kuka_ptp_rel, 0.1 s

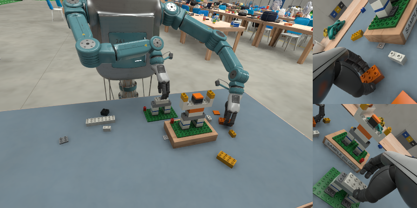R joints 73 -6 -89 96 30 -100 94, 415 113 123, 0 0 -100, 100 2 0, 40, tips 15 19 124, 24 74 126, 6 74 125. L joints 55 58 -66 69 92 -37 -28, 555 409 19, 0 0 -100, -90 44 0, 26, tips 15 -25 124, 24 -66 125, 6 -66 125. Torso joints 320. Base. Camera 1036 -114 524, -78 25 -57, 27 96 6

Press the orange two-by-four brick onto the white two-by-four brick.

R: PTP_REL {A1 0.03, A2 0.07, A3 0.07, A4 0.13, A5 0.03, A6 -0.08, A7 -0.02}
R: GRIP(40.2)
L: PTP_REL {A1 0.04, A2 0.04, A3 0.01, A4 0.06, A5 -0.03, A6 -0.05, A7 0.06}
L: GRIP(10.7)
L: SET_index({index_x 0.4, index_y 1.3, index_z -0.2})
L: SET_middle({middle_x -0.1, middle_y 1.4, middle_z -0.3})
